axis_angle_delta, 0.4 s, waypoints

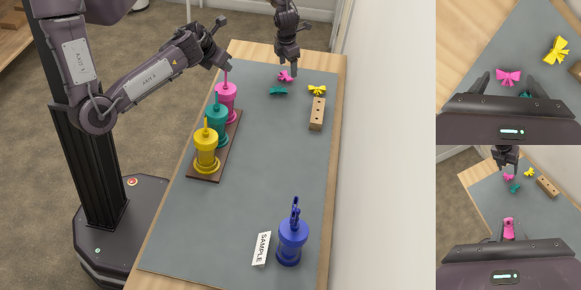R 366 107 1036, 32 56 -77, 87 -49 0, 19. L 542 395 864, 14 10 -99, 57 -82 0, 81. Base. Camera 614 -995 1823, -17 69 -71, 97 24 1

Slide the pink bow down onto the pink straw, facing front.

right position: 0.0 0.0 -0.4; gripper: 1.1
left position: 0.0 0.0 0.0; rotation: 0.99 -0.16 0.06 0.1
base: 0.0 0.0 0.0
